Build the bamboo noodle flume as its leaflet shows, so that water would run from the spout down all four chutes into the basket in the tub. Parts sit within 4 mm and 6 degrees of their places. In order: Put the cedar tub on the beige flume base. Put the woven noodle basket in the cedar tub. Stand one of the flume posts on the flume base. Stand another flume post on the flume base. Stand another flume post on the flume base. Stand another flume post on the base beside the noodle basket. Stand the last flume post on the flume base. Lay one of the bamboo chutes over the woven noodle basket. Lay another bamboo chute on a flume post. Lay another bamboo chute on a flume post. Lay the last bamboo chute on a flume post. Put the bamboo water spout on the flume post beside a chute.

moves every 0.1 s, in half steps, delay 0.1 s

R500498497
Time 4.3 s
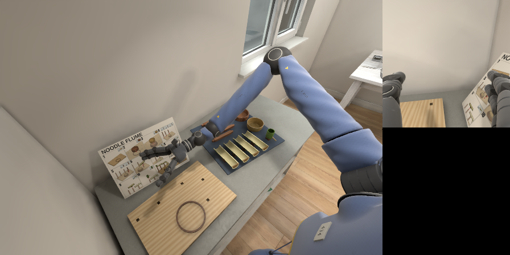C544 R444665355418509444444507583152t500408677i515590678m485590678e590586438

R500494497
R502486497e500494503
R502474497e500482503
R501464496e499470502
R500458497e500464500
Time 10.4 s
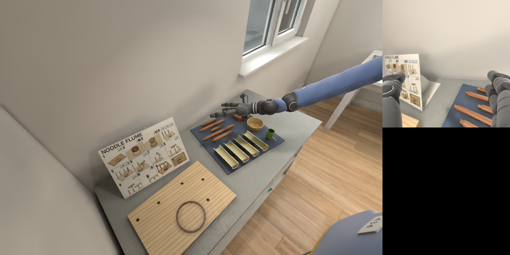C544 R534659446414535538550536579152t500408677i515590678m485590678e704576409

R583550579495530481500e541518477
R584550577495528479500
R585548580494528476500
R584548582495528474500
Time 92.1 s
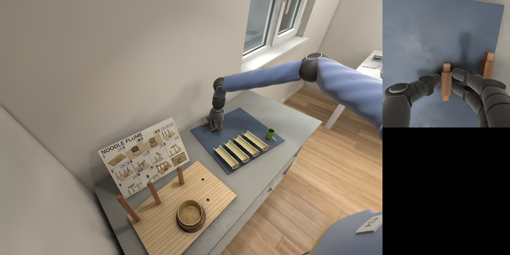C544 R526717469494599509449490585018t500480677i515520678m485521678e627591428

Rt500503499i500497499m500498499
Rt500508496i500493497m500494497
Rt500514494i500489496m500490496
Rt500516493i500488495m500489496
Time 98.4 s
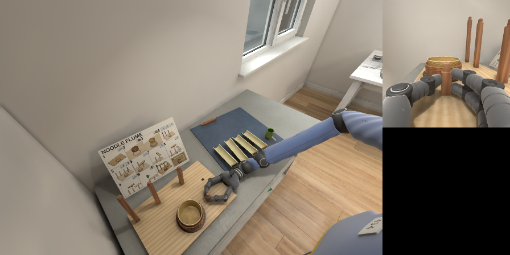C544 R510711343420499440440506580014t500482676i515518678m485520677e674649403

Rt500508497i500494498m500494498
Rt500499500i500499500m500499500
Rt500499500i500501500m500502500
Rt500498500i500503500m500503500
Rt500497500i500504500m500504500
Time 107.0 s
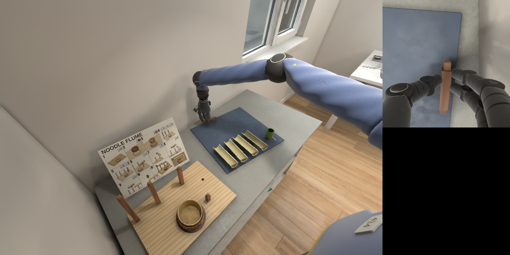C544 R510712486507600505449499586014t500481676i515518678m485518678e587586421

R499490497
hold
hold
R501478492499500502500
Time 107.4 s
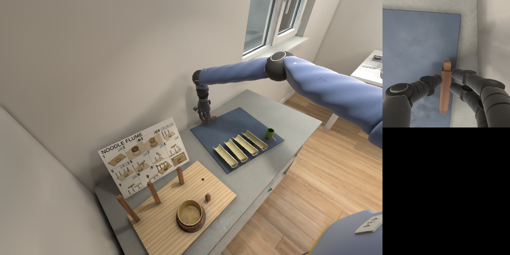C544 R510711486507600504449500586014t500481676i515518678m485518678e587584421

R501462481496498505500
R501454460489498513500
R500456434481498521500
R500452410474496529500
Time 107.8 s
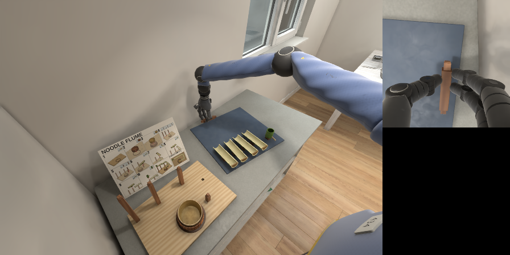C544 R510704480501600499448501586014t500481676i515518678m485518678e594581424

R499450390469494535500e624502522
R498452377465494540500
R496454372465494542500
R496462370464494544500
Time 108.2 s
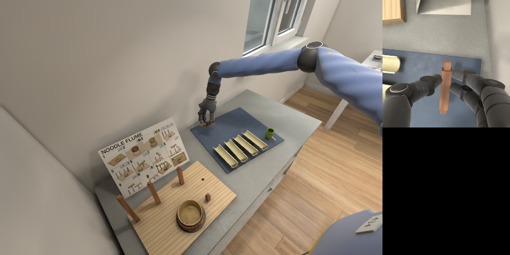C544 R509694456476595479444504583014t500481676i515518678m485518678e621580428

R497466368464494544500e622562493
R498472366464494544500e615570486
R496476366465494547500e605574483
R495482363465494547500
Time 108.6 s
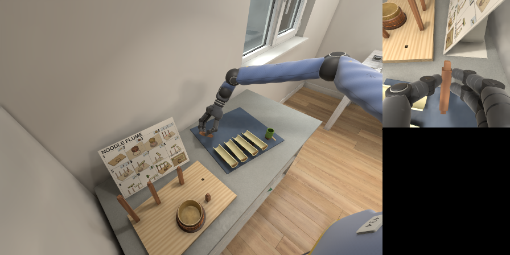C544 R507687428451576457439505579014t500481676i515518678m485518678e647591427

R495482363465496547500e589586470
R495492367466496545500e574580469
R496496372468498545500e559578469
R495504374470498544500
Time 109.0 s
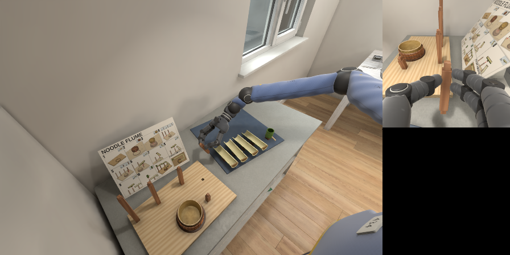C544 R505684400434547442435503576014t500481676i515518678m485518678e665606422

R496510376471498542500
R496522393475500538500
R496534415480502531500
R497540445486500520500
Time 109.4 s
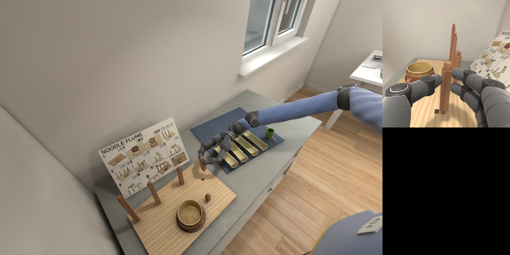C544 R504686376426516435434499575014t500481676i515518678m485518678e673624415

R499542476
R498530493
hold
hold
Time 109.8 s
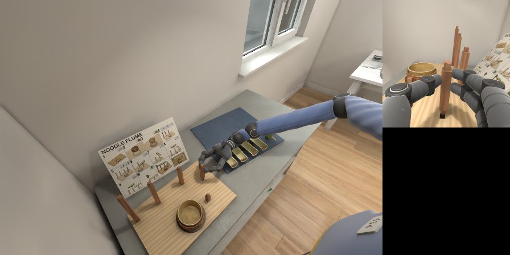C544 R504693372425509434434498575014t500481676i515518678m485518678e671633412

hold
R501506496
R503514499500502500500e498504499
R501516498
R501510498500500500500
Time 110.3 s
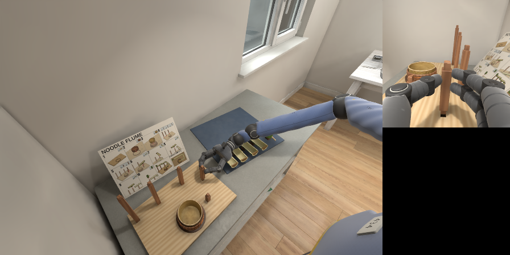C544 R504695372424508435435499576014t500481676i515518678m485518678e671634411

R500512496
R499512497
R499514497
R501514498
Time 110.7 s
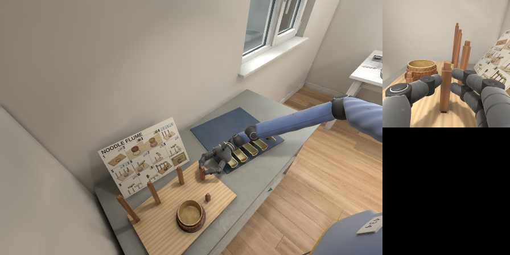C544 R504698371425508435434499576014t500481676i515518678m485518678e670635411

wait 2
Rt500510496i500491497m500490496
Rt500503499i500497499m500496499
Rt500499500i500501500m500501500
Rt500498500i500502500m500502500
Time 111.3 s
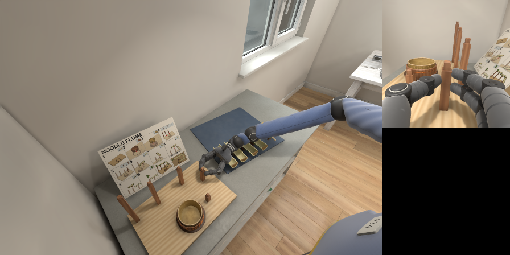C544 R504699372425508435435498576016t500480676i515519678m485518678e670636411

Rt500497500i500503500m500503500
Rt500496500i500504500m500504500
Rt500491500i500509500m500510500
Ri500508500
